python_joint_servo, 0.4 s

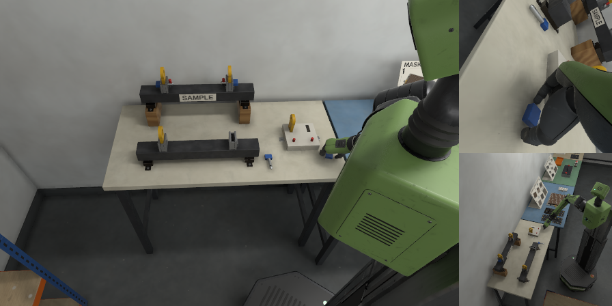R joints -43 50 73 10 21, 197 -538 15, 12 -36 -92, 95 32 -1, 27, tips 15 17 124, 15 76 125, 6 43 74, -10 40 66. Torso joints 873. Base. Camera 133 389 1006, 33 -55 -77, -84 -54 2
arm.servo_j([-0.759, 0.864, 1.270, 0.173, 0.359])
arm.gripper.move(0.027)
arm.move_thumb(0.015, 0.017, 0.124)
arm.move_index(0.015, 0.076, 0.125)
arm.move_middle(0.006, 0.043, 0.074)
arm.move_ring(-0.010, 0.040, 0.066)
torso.move(0.873)
base.move(0.000, 0.000, 0.000)

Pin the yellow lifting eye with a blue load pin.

arm.gripper.move(0.017)
arm.move_thumb(0.015, 0.024, 0.124)
arm.move_index(0.015, 0.068, 0.125)
